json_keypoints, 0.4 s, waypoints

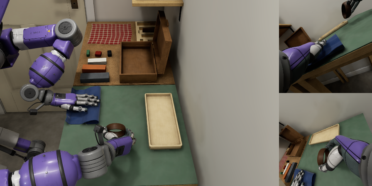R 600 -194 937, -26 89 -38, 93 11 -36, 65, tips 15 10 124, 21 88 125, 4 90 125, -12 84 122. L 431 3 816, 39 3 -92, -91 -15 -39, 30, tips 55 -104 74, 27 -143 97, 4 -154 102, -18 -145 97. Base. Camera 649 -789 1634, 4 75 -66, 100 -4 2
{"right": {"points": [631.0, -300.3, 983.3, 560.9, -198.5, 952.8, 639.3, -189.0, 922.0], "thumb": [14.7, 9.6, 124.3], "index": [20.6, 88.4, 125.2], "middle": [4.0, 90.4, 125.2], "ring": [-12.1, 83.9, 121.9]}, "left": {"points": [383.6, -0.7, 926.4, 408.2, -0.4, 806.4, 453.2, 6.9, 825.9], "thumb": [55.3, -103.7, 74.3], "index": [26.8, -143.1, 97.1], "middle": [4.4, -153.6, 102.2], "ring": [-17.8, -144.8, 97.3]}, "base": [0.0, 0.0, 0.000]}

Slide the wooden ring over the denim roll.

{"right": {"points": [631.4, -300.0, 982.7, 568.0, -197.2, 950.3, 633.0, -189.3, 924.6], "thumb": [15.4, 23.7, 123.3], "index": [20.9, 77.9, 125.1], "middle": [4.1, 85.3, 124.5], "ring": [-12.1, 83.7, 121.9]}, "left": {"points": [390.1, 0.0, 924.5, 413.5, -0.1, 804.3, 458.2, 7.2, 823.0], "index": [26.9, -143.6, 96.7], "middle": [4.3, -152.0, 104.1], "ring": [-17.9, -141.1, 100.4]}}
